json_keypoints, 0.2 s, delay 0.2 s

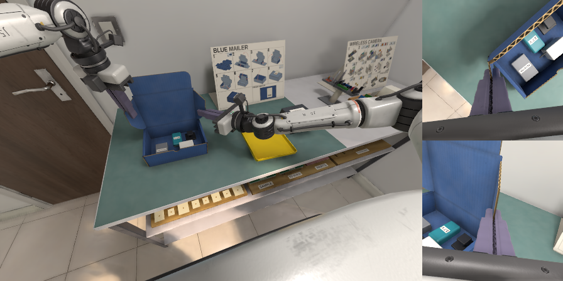R 597 -123 975, 81 52 -27, 54 -84 -1, 2. L 603 125 1019, 11 -8 -99, -56 -83 0, 2. Base. Head -17 49. Camera 145 -23 1325, 63 -20 -75, -30 -95 0
{"right": {"points": [499.6, -185.7, 1007.3, 590.7, -113.9, 974.9, 602.6, -132.4, 974.8]}, "left": {"points": [589.5, 134.0, 1138.3, 596.5, 115.6, 1019.4, 609.0, 134.1, 1019.3]}, "base": [0.0, 0.0, 0.000], "head": [-0.302, 0.849]}

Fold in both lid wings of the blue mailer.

{"right": {"points": [494.5, -143.3, 1006.8, 601.4, -95.6, 974.7, 611.0, -131.3, 974.8]}, "left": {"points": [595.3, 118.5, 1138.3, 606.7, 104.5, 1019.3, 612.3, 123.8, 1019.2]}, "head": [-0.300, 0.849]}
